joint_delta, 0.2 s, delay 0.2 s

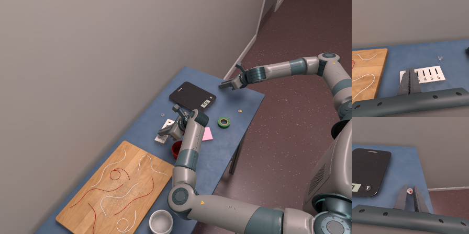R joints 53 71 -64 114 -145 61 65, 671 -477 17, 70 -14 -70, -20 -98 0, 20. L joints 71 12 -78 90 -152 89 78, 778 1 40, 69 7 -72, 10 -100 0, 2. Torso joints 667. Base. Camera 308 614 1049, 35 -55 -76, -86 -51 -2

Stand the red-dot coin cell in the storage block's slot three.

R499500500499499498501496 L500499499500500500500515 B500500500
